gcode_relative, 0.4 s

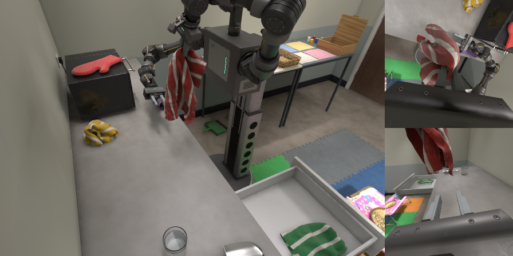R 491 46 1098, 0 99 -17, 99 3 16, 36. L 415 185 1408, 5 -37 -93, 14 -92 37, 12. Camera 766 1016 1739, -33 -70 -63, -90 43 0

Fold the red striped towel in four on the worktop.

T1 G91 G1 X3.4 Y41.5 Z12.7 A-0.1 B-3.2 C0.6 S35.9
T2 G91 G1 X0.0 Y0.0 Z0.0 A0.0 B0.0 C0.0 S7.4
